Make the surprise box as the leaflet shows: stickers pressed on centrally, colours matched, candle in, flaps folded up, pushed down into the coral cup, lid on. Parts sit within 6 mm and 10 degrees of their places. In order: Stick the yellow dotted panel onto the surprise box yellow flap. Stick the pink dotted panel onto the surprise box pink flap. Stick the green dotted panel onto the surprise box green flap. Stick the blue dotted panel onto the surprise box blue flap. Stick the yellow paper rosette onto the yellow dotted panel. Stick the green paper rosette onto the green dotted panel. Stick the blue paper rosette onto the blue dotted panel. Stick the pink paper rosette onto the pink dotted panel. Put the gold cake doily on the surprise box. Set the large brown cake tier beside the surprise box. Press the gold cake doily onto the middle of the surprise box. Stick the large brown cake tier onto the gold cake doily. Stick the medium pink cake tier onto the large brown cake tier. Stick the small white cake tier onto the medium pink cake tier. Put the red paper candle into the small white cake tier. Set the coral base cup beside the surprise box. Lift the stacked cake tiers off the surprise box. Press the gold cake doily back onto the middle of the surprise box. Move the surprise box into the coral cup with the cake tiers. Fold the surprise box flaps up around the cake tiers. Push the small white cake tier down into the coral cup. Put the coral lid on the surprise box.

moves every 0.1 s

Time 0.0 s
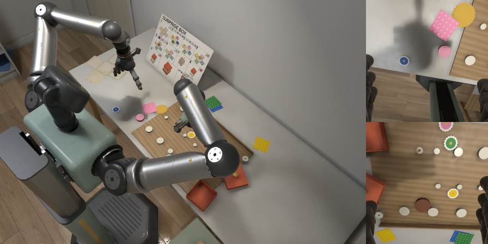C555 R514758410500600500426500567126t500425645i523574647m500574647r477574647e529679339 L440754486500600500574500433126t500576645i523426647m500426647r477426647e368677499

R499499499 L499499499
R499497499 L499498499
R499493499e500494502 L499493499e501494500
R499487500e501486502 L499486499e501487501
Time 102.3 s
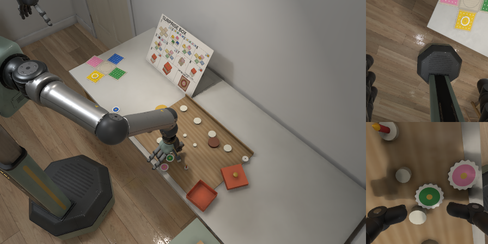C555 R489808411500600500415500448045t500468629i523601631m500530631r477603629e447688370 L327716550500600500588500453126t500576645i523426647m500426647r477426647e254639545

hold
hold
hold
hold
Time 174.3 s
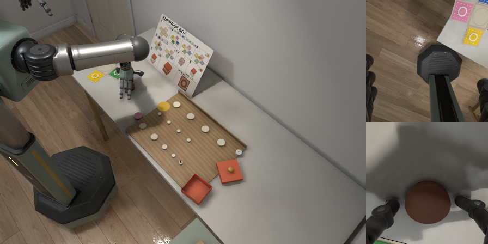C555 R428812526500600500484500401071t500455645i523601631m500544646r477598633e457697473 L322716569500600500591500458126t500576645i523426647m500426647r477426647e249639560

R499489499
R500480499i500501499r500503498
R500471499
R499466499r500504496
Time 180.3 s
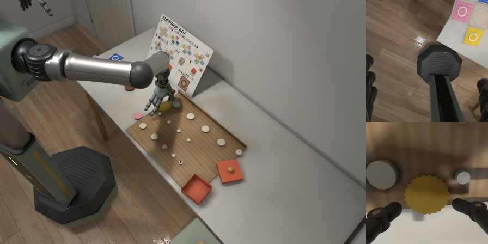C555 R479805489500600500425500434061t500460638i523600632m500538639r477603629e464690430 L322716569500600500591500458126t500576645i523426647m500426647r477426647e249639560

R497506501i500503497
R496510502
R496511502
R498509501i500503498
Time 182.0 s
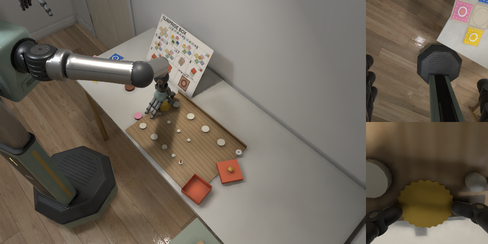C555 R479813490502600501424502434056t500462631i523603629m500536632r477603629e464694434 L322716569500600500591500458126t500576645i523426647m500426647r477426647e249639560

Rt500503502m500495500
Rt500503505i500497502m500491499r500498502
Rt500507505i500494505m500488499r500495505
Rt500508503i500494505m500487497r500493506
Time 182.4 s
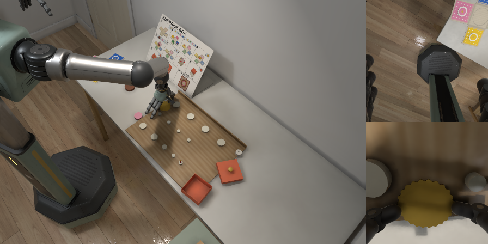C555 R479813490502600501425502434058t500460633i523600631m500536632r477601630e464693434 L322716569500600500591500458126t500576645i523426647m500426647r477426647e249639560

Rt500509500i500494505m500486495r500493506
Rt500510498i500494505r500494505
Ri500493505r500494505
Rr500494504
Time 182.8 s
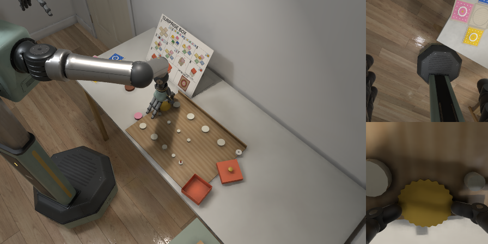C555 R478813490502600502424502435057t500461634i523595635m500535632r477594636e464693433 L322716569500600500591500458126t500576645i523426647m500426647r477426647e249639560

R499500499499500501500t500508498i500493505m500488496
R499485499500500500500t500508499m500490497r500496503
R497468502501499499500t500507499i500493504m500492498r500495503
R488456509500497499500i500495503m500493498
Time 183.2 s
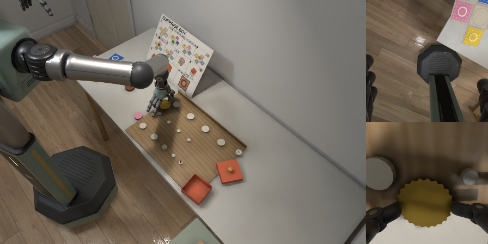C555 R478809490502600501424502435057t500460634i523590639m500535632r477590639e464691430 L323716569500600500591500458126t500576645i523426647m500426647r477426647e249639560

R475457519500493500500r500500499e502487506
R461472531499488500500t500506499i500498501r500501499
R453488540499484500500i500499500m500494499r500500499
R449496544499482500500t500505499i500501499
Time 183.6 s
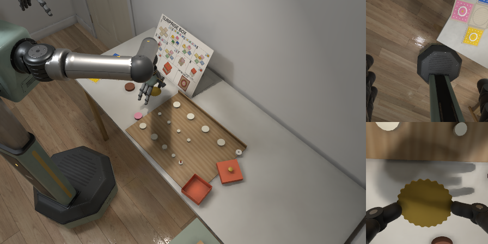C555 R463794503502600502437503423057t500460634i523585642m500535632r477588640e465688438 L322716569500600500591500458126t500576645i523426647m500426647r477426647e249639560

R447499544499482501500i500503498r500501500
R447499543500482501500i500504498m500494498r500502499e493501556
R446499542500481500500i500504498r500503499e489500558
R447499542500481500500e485500557
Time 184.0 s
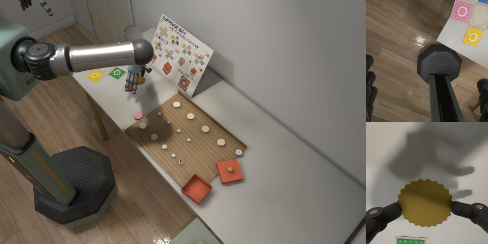C555 R441794523501600501461502408057t500461635i523589639m500535632r477589639e462688461 L323716569500600500591500458126t500576645i523426647m500426647r477426647e249638560

R448499542500482501500r500502499e480502558
R448498544500482501500i500501499r500501499
R448500542500482500500r500502498
R447500542500482500500
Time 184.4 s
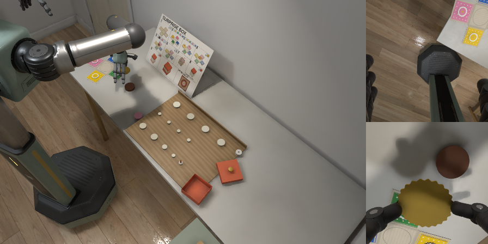C555 R421794540500600501484501401057t500461635i523590639m500535632r477591639e451689486 L322716569500600500591500458126t500576645i523426647m500426647r477426647e249639560

R448500542500483500500r500501499
R448504542500483501500
R452511538500485500500
R461521530500489500500
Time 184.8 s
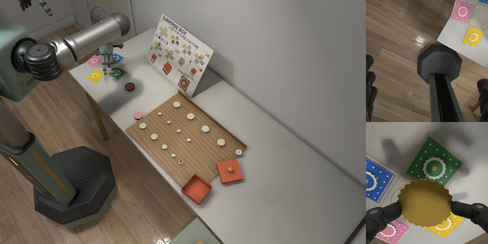C555 R396797560500600500513500401057t500461635i523591638m500535632r477592637e433692506 L322716569500600500591500458126t500576645i523426647m500426647r477426647e249639560

R472526522500494500500
R484525513
R492519506
R497509502
